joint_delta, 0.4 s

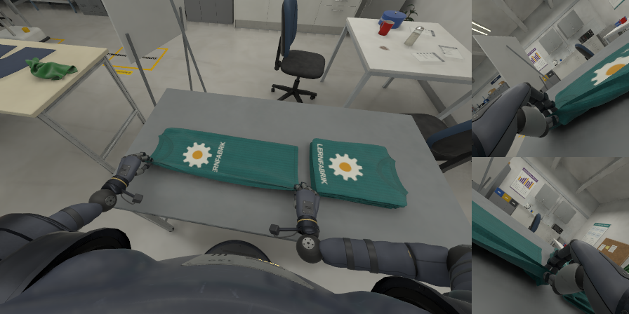R joints 30 49 -103 116 -54 -86 115, 396 -186 848, 63 -3 -78, 78 -5 63, 0, tips 16 43 122, 20 60 126, 4 58 126, -12 51 122, -27 53 109. L joints -33 57 -7 97 -106 -22 159, 436 437 847, 62 -3 -78, -78 5 -62, 1, tips 17 -42 123, 24 -58 126, 4 -58 127, -13 -51 122, -27 -52 109. Torso joints 783. Base. Head 8 57. Camera 119 10 1480, 53 8 -84, 15 -99 0

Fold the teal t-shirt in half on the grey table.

R505499488499500493505499t503526486i500479491m500491495r500500500l500500500 L492506495499492481516499t501472485i496519492m501511495r500500500l500500500 B500500500
